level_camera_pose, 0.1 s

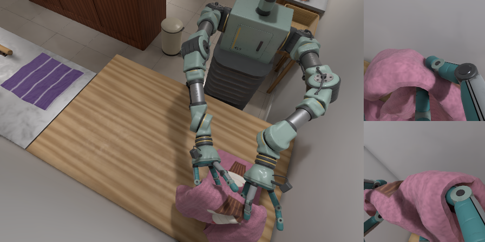R 134 623 65, 9 9 -99, -45 89 4, 123, tips 0 -104 134, 1 1 142, -89 51 135. L 243 618 10, -33 34 -88, -61 -79 -7, 59, tips 0 10 148, 79 -46 142, -8 -8 147. Base. Camera 1003, 6 89 45, 100 -7 0
R533656266509509401455589504123t500500500i500500500m500500500 L561655252467534412439421493059t500500500i500500500m500500500 B500500500

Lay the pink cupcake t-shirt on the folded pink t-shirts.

R534656266509509401455589504123i500499500 L562655252466534412439421493044t500496498m503505498 B500500541
